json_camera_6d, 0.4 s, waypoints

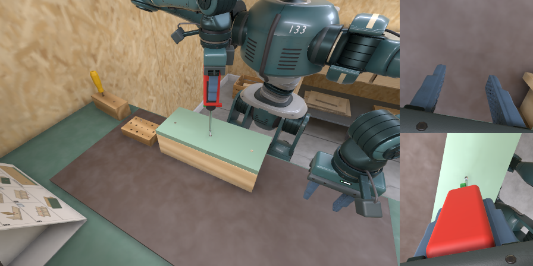R 33 -113 514, 0 71 70, 1 -70 71, 42. L 280 152 441, 2 72 70, -87 -33 36, 51. Base. Camera 1429, -2 -72 -70
{"right": {"position": [0.033, -0.113, 0.514], "rotation": [-1.000, -0.009, 0.012, 0.015, -0.704, 0.710], "gripper": 0.042}, "left": {"position": [0.280, 0.152, 0.441], "rotation": [-0.484, 0.618, -0.619, -0.875, -0.326, 0.358], "gripper": 0.051}, "base": [0.000, 0.000, 0.000]}

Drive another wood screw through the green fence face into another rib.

{"right": {"position": [0.033, -0.108, 0.520], "rotation": [-1.000, -0.014, 0.019, 0.023, -0.701, 0.712], "gripper": 0.032}, "left": {"position": [0.280, 0.151, 0.441], "rotation": [-0.484, 0.617, -0.620, -0.875, -0.331, 0.353], "gripper": 0.051}, "base": [0.000, 0.000, 0.000]}
